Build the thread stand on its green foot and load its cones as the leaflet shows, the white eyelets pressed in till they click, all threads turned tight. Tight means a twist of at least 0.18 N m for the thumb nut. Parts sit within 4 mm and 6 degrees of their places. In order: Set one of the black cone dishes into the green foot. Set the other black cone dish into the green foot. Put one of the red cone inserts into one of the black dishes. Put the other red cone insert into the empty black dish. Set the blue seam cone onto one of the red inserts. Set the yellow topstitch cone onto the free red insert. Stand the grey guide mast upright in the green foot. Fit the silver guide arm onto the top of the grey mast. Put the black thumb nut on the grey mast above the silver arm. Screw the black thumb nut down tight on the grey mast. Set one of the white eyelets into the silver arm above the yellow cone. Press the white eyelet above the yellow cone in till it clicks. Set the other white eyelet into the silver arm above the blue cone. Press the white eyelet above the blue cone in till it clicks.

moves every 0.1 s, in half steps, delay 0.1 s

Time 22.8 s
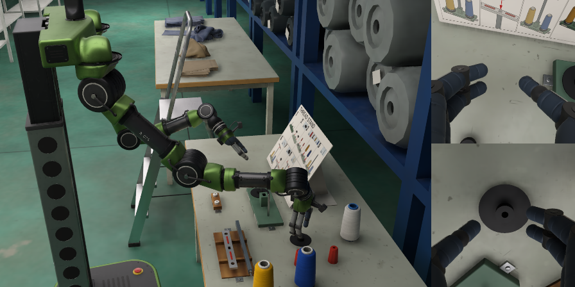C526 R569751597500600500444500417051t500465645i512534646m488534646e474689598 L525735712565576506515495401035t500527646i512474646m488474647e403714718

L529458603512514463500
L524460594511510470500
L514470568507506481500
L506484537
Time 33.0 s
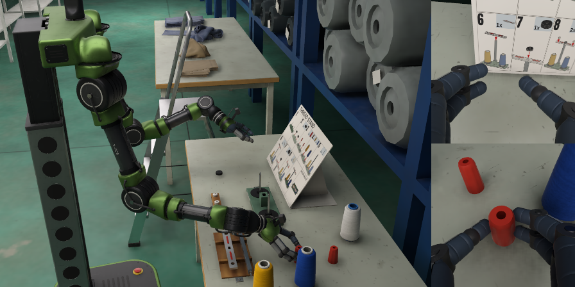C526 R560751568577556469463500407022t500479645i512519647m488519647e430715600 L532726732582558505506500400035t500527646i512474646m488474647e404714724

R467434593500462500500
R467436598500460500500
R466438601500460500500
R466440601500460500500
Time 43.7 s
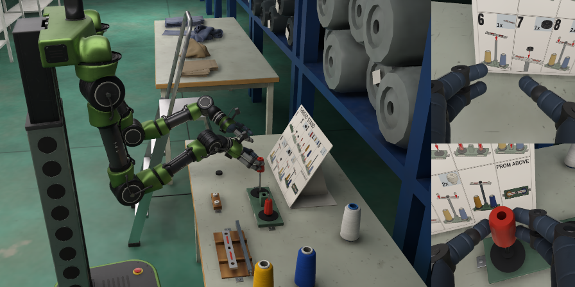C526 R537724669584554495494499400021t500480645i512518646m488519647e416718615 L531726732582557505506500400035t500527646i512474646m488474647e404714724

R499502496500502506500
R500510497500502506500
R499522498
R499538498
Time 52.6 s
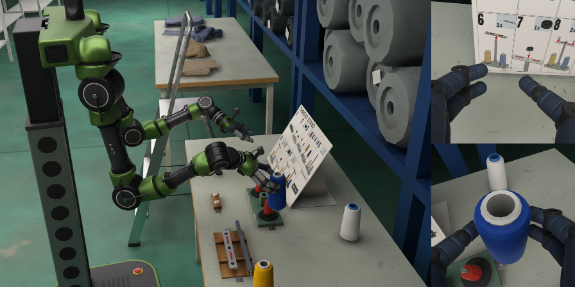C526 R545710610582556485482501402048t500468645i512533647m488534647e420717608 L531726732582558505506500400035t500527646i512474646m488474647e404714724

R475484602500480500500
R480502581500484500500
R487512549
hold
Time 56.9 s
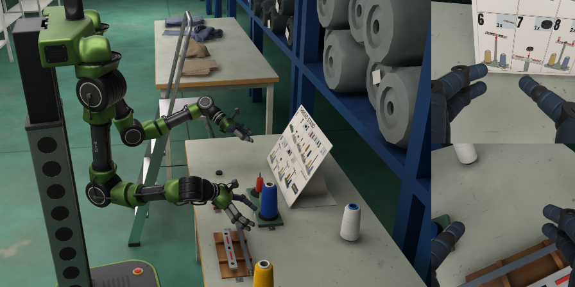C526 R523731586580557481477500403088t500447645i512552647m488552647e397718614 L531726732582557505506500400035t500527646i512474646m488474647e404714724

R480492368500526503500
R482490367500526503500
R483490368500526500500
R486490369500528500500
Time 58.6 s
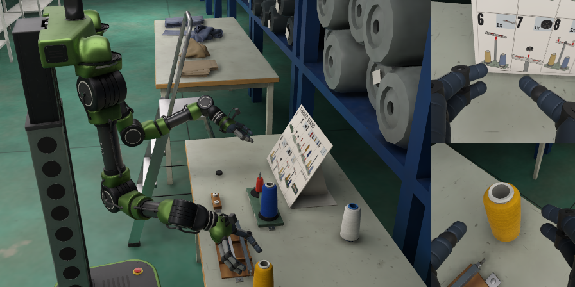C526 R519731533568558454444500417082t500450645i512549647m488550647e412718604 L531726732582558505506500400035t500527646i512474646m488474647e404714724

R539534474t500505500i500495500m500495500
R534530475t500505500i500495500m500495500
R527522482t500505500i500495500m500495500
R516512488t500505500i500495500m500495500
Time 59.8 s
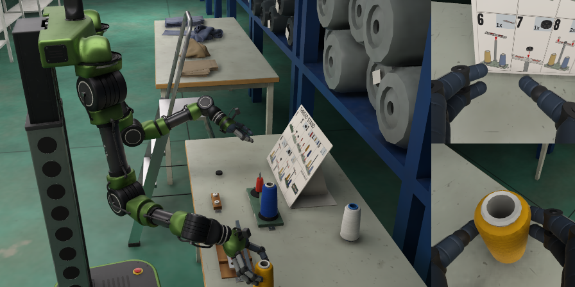C526 R528738527568558455444500417051t500466646i512533647m488536647e419717598 L531726732582558505506500400035t500527646i512474646m488474647e404714724

Rt500511497i500492498m500490498
Rt500517496i500489498m500487498
R497494503i500489498
R496472517500496500500i500488498m500487498
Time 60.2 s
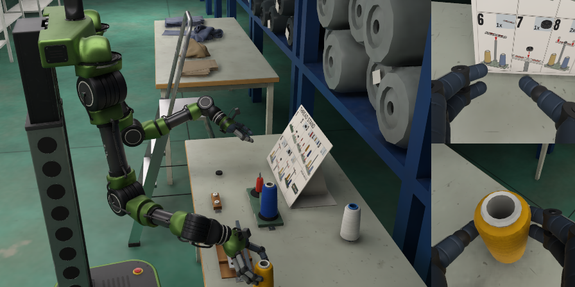C526 R528738527568558455444500417049t500468645i512532646m488535646e419717598 L532726732582558505506500400035t500527646i512474646m488474647e404714724

R495446537500490500500
R493424562500482500500
R493414583500476500500
R492414597500472500500
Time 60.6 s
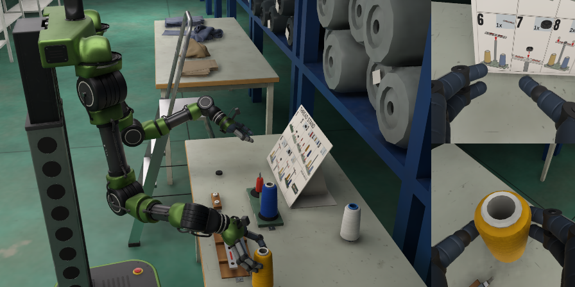C526 R528729535571558459450500413048t500468645i512532647m488535646e418717599 L532726732582558505506500400035t500527646i512474646m488474647e404714724

R493416602500472500500
R493420604500472500500
R494420606500472500500
R496424607502472499500
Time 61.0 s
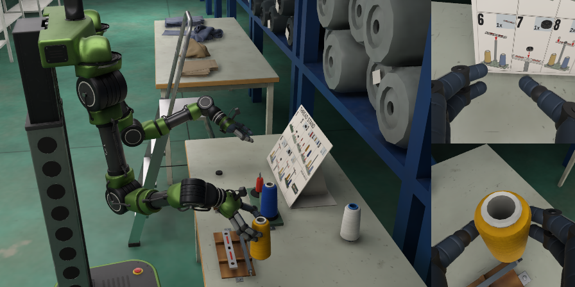C526 R527715553576558472465500406048t500468645i512532647m488535646e417717601 L531726732582558505506500400035t500527646i512474646m488474647e404714724

R497426609502472499500
R498430610502472499500
R498432613500472500500
R501438616500472500500
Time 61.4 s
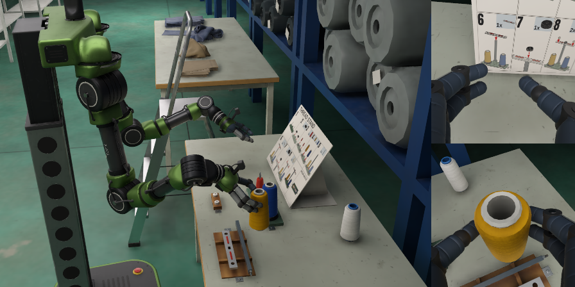C526 R527702573580558485481500402048t500468645i512532647m488535646e418717602 L531726732582558505506500400035t500527646i512474646m488474647e404714724

R502444615500472500500
R504458608502474499500
R502470594502478499500
R500482561502486499500
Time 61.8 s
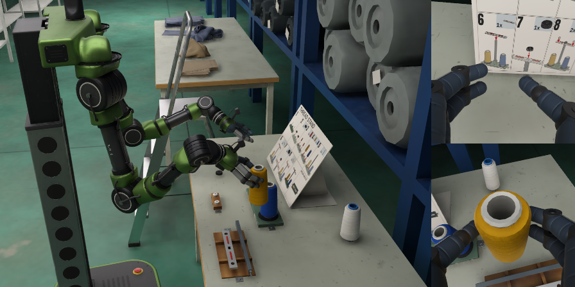C526 R528694593581558498497500400048t500468645i512532647m488535646e422717603 L532726732582558505506500400035t500527646i512474646m488474647e404714724

R499490530
hold
R498498501500498500500
hold
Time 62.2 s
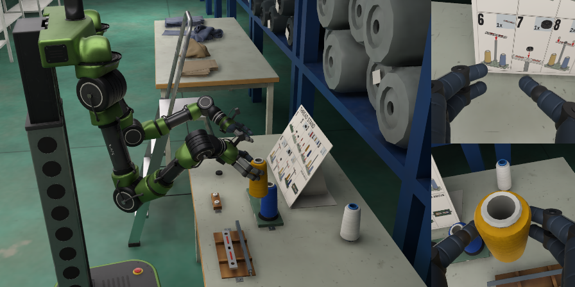C526 R529692599582558502502501400048t500468645i512532647m488535646e423717603 L531726732582557505506500400035t500527646i512474646m488474647e404714724

hold
R497498500 B500501500
B503506500
B507517500
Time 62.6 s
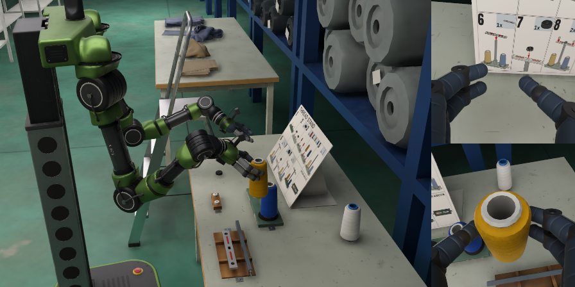C526 R529692599581558502502501400048t500468645i512532647m488535646e423717603 L531726733582558505506500400035t500527646i512474646m488474647e404714724

B513530500
B517542499
B521550499
L498500504499502498500 B523555499
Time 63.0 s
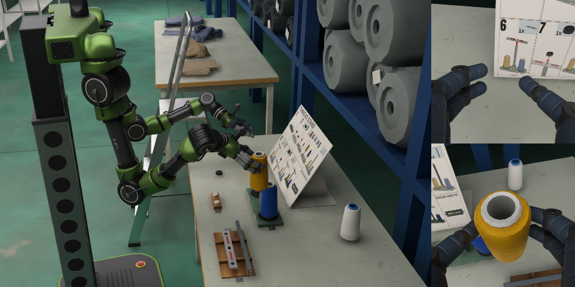C526 R531692613581558502502501400048t500468645i512532647m488535646e425717616 L533726747582558505506500400035t500527646i512474646m488474647e406714736

B524557500
B523556500
B522552499
B519546499
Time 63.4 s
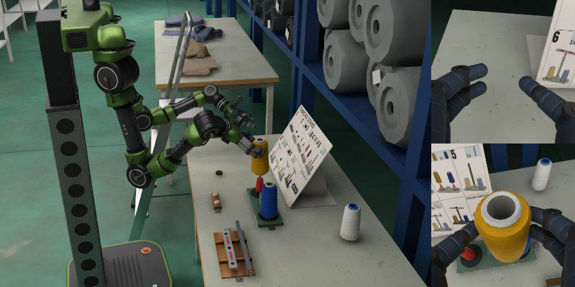C526 R534692640581558502502500400048t500468645i512532647m488535646e428717642 L537726774582557504505499400035t500527646i512474646m488474647e409714763

B516538500
B511527500
B506514500
hold
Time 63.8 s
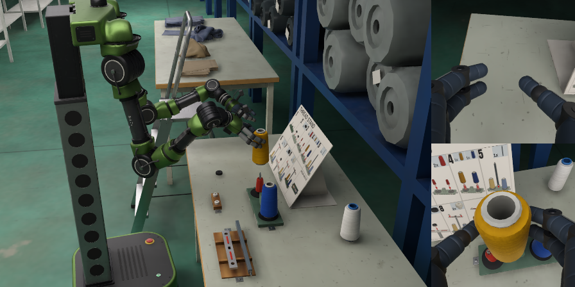C526 R535692657581558501502500400048t500468645i512532647m488535646e430717660 L539726790582557504505499400035t500527646i512474646m488474647e411714781

hold
hold
hold
hold
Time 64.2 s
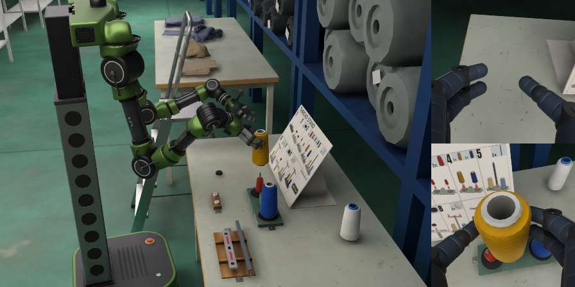C526 R535692655581558502502501400048t500468645i512532647m488535646e430717661 L539726789582557504505500400035t500527646i512474646m488474647e411714781

hold
hold
hold
hold
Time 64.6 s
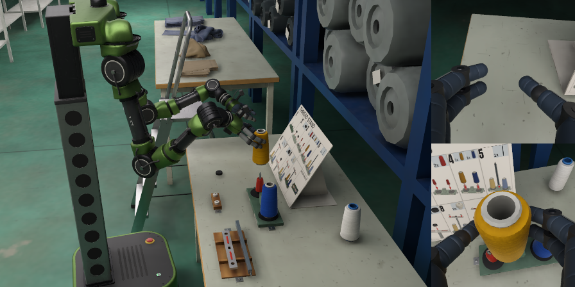C526 R536692656581558502502500400048t500468645i512532647m488535646e430717661 L539726790582557504505499400035t500527646i512474646m488474647e411714782

hold
hold
R499522520500496500500
R500546537500494500500
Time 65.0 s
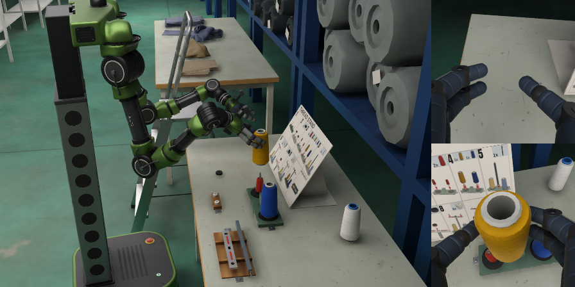C526 R536692656581558502502501400048t500468645i512532647m488535646e430717661 L539726789582557504505499400035t500527646i512474646m488474647e411714782

R502568557500490500500
R503572564500488500500
R501560555500490500500
R499540538502492499500
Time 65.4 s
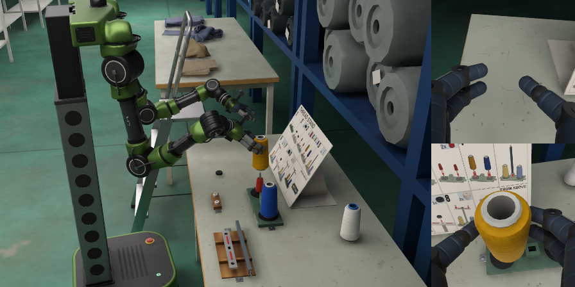C526 R536704665581558507508501400048t500468645i512532647m488535646e424718664 L539726790582557504505499400035t500527646i512474646m488474647e411714782

R499520520502494499500
hold
hold
hold
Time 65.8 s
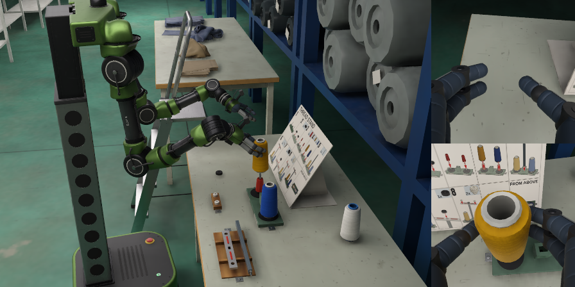C526 R537708669581558510511501401048t500468645i512532647m488535646e420718666 L539726789582557504505499400035t500527646i512474646m488474647e411714782

R499498498498500501500
R500502500497500503500
R500512500497500503500
R498522501
R497536500
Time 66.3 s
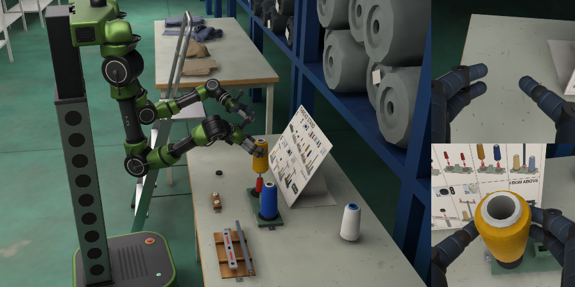C526 R537709669580559509511500401048t500468645i512532647m488535646e421718665 L539726790582557504505499400035t500527646i512474646m488474647e411714782

R497548500
R497560500
R497568500
R497572500
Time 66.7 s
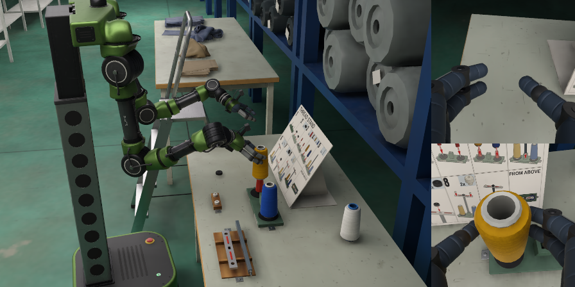C526 R537717669580559509511500401048t500468645i512532647m488535646e417718666 L539726790582557504505499400035t500527646i512474646m488474647e411714782

R497572500
R497558500
R497542500
R497526500
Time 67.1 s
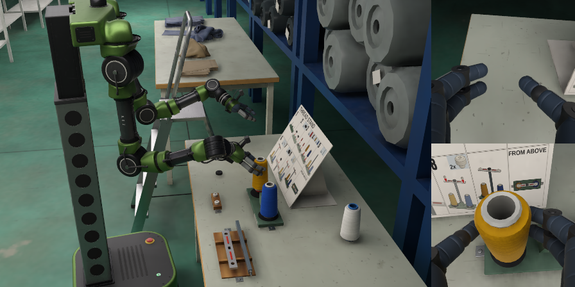C526 R537730669580559509511500401048t500468645i512532647m488535646e413718667 L539726790582557504505499400035t500527646i512474646m488474647e411714782

R497514500
hold
hold
hold
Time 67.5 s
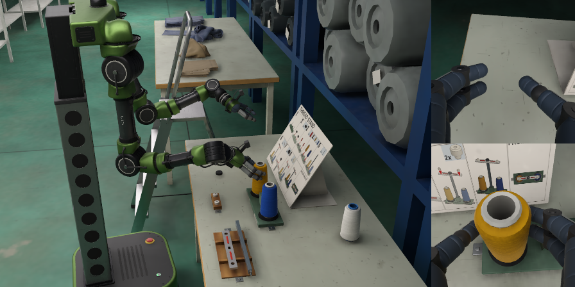C526 R537733669580559509511500401048t500468645i512532647m488535646e412718668 L539726790582557504505499400035t500527646i512474646m488474647e411714782

R497498500t500507499i500494499m500493499
R493494498t500499500i500499500m500499500
R482486497t500499500i500502500m500502500
R469476495501502502500t500498500i500503500m500503500
R460474490505506506500t500497500i500504500m500504500
R456478480509512513500t500492500i500508500m500508500
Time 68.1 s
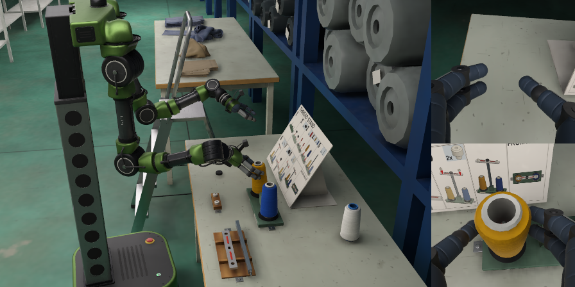C526 R535731669580559509511500401053t500466645i512534647m488536647e411718668 L539726790582557504505499400035t500527646i512474646m488474647e411714782

R459490462514518519500t500492500m500505500
R463502445520524525500
R469512431522528528500
R475516426522528528500
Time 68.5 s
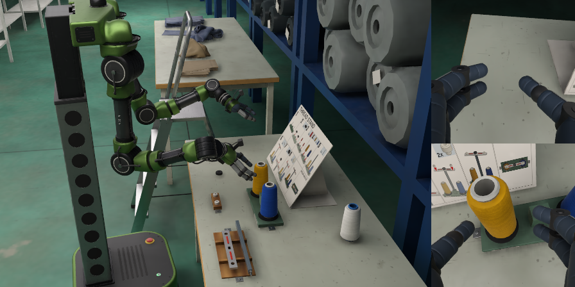C526 R527729663574567506501509400067t500458645i512541647m488542647e408718669 L539726790582557504505499400035t500527646i512474646m488474647e411714782

R480518422522528528500
R482520422522528528500
R485520420521530530500
R485520420521530530500
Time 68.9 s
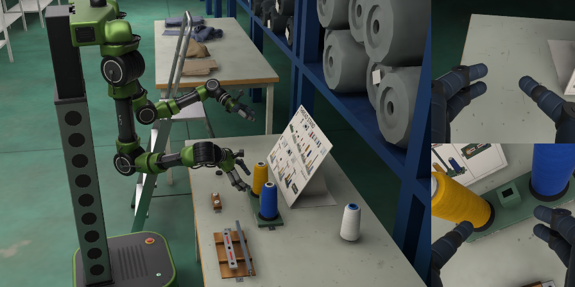C526 R523733649563578505481521404068t500457645i512542647m488542647e412718668 L539726790582557504505499400035t500527646i512474646m488474647e411714782

R488518417521530530500
R490516419522528528500
R491516417522528528500
R491514417522528528500
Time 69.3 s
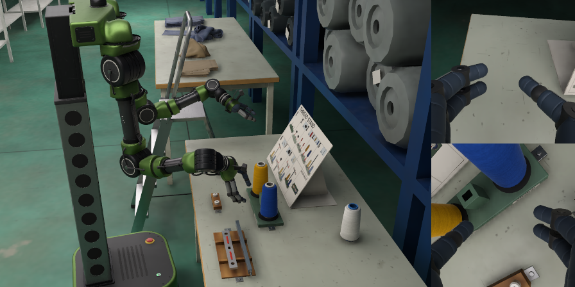C526 R521737635549587507460529413068t500457645i512542647m488542647e419718664 L539726790582557504505499400035t500527646i512474646m488474647e411714782

R493514416521528530500
R496512416521530530500
R496512416521530530500
R496512416521530527500
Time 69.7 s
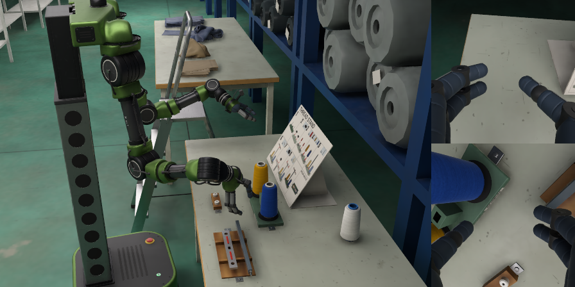C526 R519740620534593512441531426068t500457645i512542647m488542647e427716655 L539726789582557504505499400035t500527646i512474646m488474647e411714782

R497510415521528527500
R497508415522528528500
R497506415521528530500
R497506415521528530500
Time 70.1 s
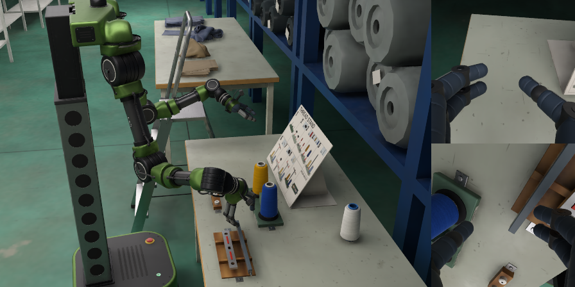C526 R518742605520596521424529442068t500457645i512542647m488542647e435713644 L539726789582557504505499400035t500527646i512474646m488474647e411714782

R498506416519528528500
R500504415521528527500
R500504415521528527500
R500502415521530530500
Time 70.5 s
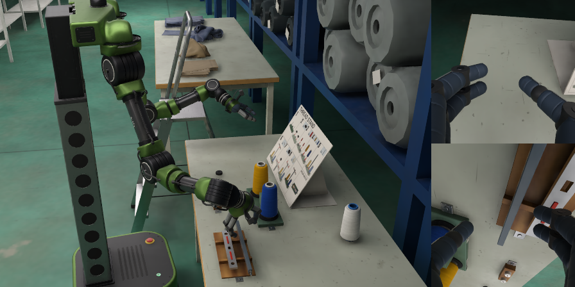C526 R518744590508595532411521460068t500457645i512542647m488542647e443706631 L539726789582557504505500400035t500527646i512474646m488474647e411714782

R501504416521528530500
R501506422519528528500
R500510439517524522500
R498514459513520518500
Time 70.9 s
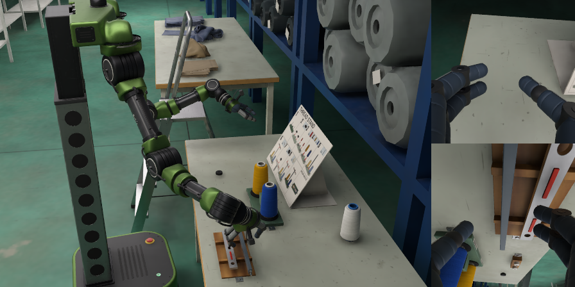C526 R518745575498590544403508479068t500457645i512542647m488542647e451694616 L539726789582557504505500400035t500527646i512474646m488474647e411714782

R497510479508512512500
hold
hold
hold
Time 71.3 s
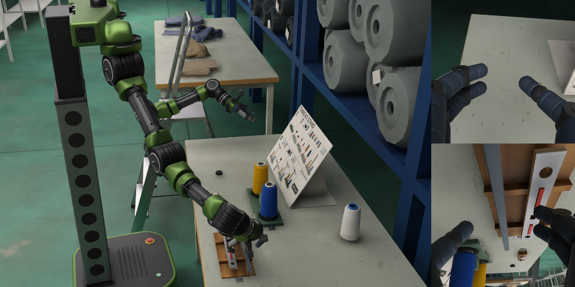C526 R518747570494586551401500488068t500457645i512542647m488542647e454686609 L539726789582557504505500400035t500527646i512474646m488474647e411714782

hold
R498498501
Rt500504500i500496500m500496500
R500500503t500512500i500488500m500488500
R501502504t500512500i500488500m500488500
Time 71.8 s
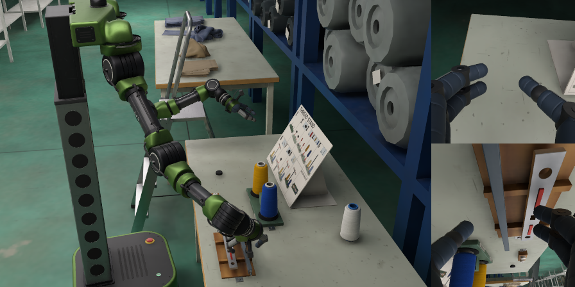C526 R518747570494586550401500488067t500458645i512542647m488542647e454686609 L539726789582557504505500400035t500527646i512474646m488474647e411714782

R502502506t500512500i500488500m500488500
R500502506t500512500i500488500m500488500
R498502504t500502500i500499500m500499500
R497504505t500506499i500495499m500495499
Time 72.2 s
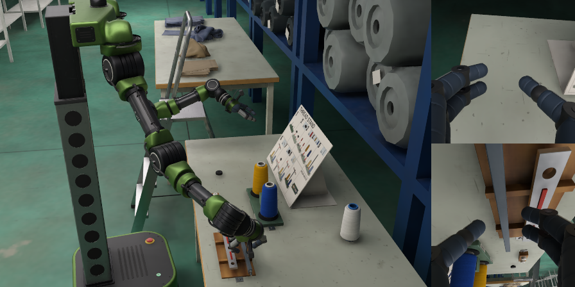C526 R519748570494586550401500488037t500473645i512527647m488527647e455686609 L539726789582557504505500400035t500527646i512474646m488474647e411714782

R497504505t500503500i500496500m500496500
R497504505i500495500
R497502505t500503501i500496500m500496500
R497502505t500507498i500494498m500494498
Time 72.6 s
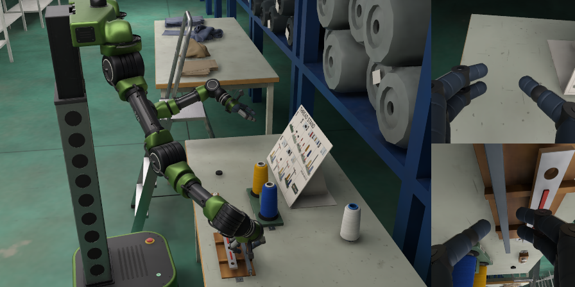C526 R518749571494586550401500488028t500477645i512522647m488522647e454686610 L539726789582557504505500400035t500527646i512474646m488474647e411714782

R497502505t500501500i500498500m500498500
R498502504t500506498i500495499m500495499
R498502504t500498501i500501501m500501501
R497504505
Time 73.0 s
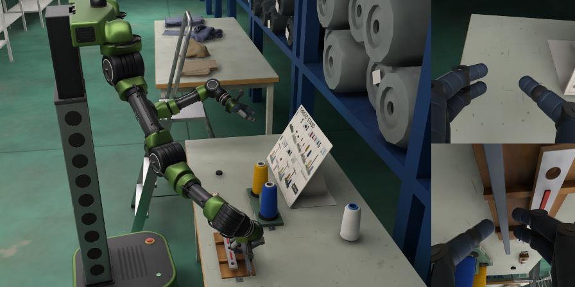C526 R518750571494586550401500488019t500482644i512518646m488518646e454687610 L539726789582557504505500400035t500527646i512474646m488474647e411714782

R495512510
R496520514
R498522515
R498518513
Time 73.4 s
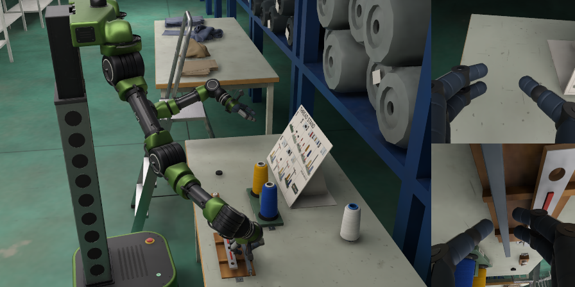C526 R518752573494586550401500488022t500480645i512519647m488519647e454688611 L539726789582557504505500400035t500527646i512474646m488474647e411714782

R497508508499502498500
hold
hold
hold
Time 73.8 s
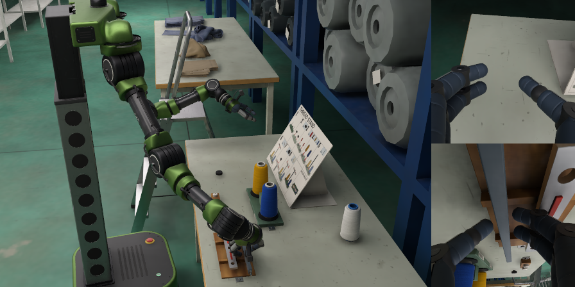C526 R518755574495586550401501489022t500480645i512519647m488519647e453690613 L539726789582557504505500400035t500527646i512474646m488474647e411714782

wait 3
R497498503
Ri500501500
hold
hold
Rt500504500i500495500m500495500
hold
Rt500504500m500495500
